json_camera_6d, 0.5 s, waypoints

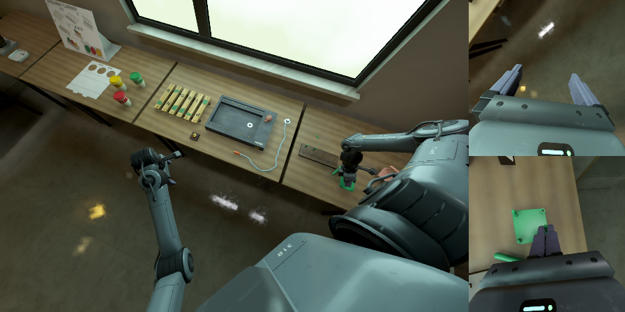R 623 152 857, 37 71 60, -39 71 -59, 6. L -302 79 731, 1 33 94, 32 89 -31, 94. Base. Camera 915, 0 -34 -94
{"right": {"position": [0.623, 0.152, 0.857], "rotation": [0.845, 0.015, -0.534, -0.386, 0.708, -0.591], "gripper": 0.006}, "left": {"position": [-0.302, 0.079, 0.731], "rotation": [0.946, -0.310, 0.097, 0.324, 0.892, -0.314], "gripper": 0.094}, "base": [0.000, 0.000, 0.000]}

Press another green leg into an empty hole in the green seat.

{"right": {"position": [0.655, 0.171, 0.857], "rotation": [0.565, 0.076, -0.821, -0.537, 0.790, -0.296], "gripper": 0.000}, "left": {"position": [-0.302, 0.080, 0.731], "rotation": [0.946, -0.310, 0.097, 0.325, 0.892, -0.314], "gripper": 0.094}, "base": [0.000, 0.000, 0.000]}
